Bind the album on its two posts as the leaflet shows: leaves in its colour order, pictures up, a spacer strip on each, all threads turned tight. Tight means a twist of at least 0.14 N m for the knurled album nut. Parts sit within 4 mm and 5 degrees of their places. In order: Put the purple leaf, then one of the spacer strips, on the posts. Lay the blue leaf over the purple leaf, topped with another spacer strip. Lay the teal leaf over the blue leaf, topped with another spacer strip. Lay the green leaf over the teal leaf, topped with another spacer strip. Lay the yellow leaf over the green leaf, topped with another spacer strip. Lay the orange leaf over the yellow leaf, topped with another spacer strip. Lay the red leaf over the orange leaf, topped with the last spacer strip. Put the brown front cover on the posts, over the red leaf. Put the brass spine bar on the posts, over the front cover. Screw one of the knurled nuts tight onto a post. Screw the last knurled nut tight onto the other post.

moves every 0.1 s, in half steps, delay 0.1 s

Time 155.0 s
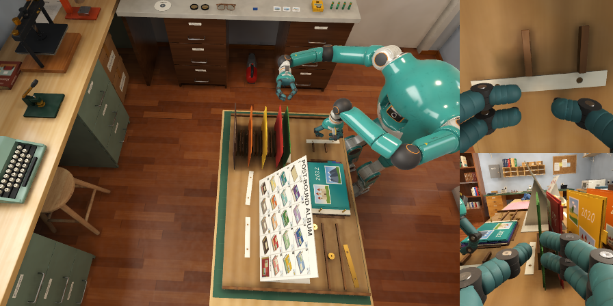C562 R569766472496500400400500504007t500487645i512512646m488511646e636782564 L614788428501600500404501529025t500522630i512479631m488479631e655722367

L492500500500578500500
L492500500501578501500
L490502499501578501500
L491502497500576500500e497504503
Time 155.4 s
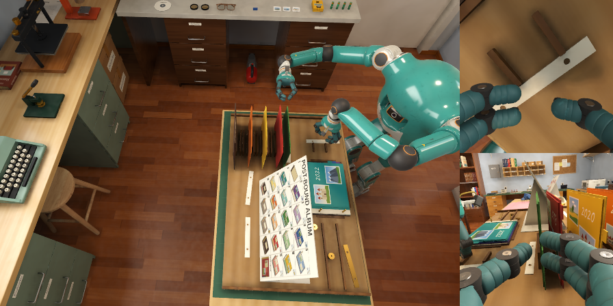C562 R569766472496500400400500504007t500487645i512512646m488511646e636782564 L612789428501600500436500577025t500522630i512479631m488479631e655725368

L493502499500576500500e496502507
L492500500500574500500
L492500500501570501500
L494510500500552500500
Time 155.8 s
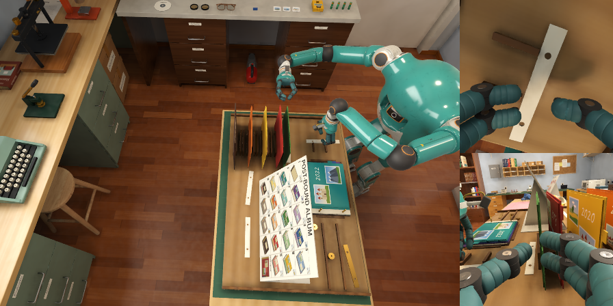C562 R569766472496500400400500504007t500487645i512512646m488511646e636782564 L611789428501600500485500599025t500522630i512479631m488479631e654726368

L496518499500534500500
L497514500500516500500
hold
hold
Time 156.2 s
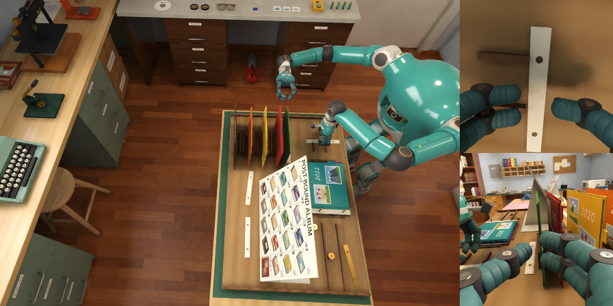C562 R569766472496500400400500504007t500487645i512512646m488511646e636782564 L610791428501600499501501600025t500522630i512479631m488479631e654728369

L500500500500500500500
hold
L500502500
L501516501501500501500
L503530500
L501532499
L500524500
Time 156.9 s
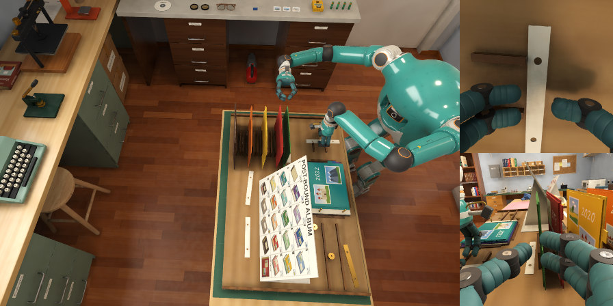C562 R569766472496500400400500504007t500487645i512512646m488511646e636782564 L610795428500600500501500600025t500522630i512479631m488479631e653730368

L500522500
L500520500
L500512500
Lt500496500i500504500m500504500
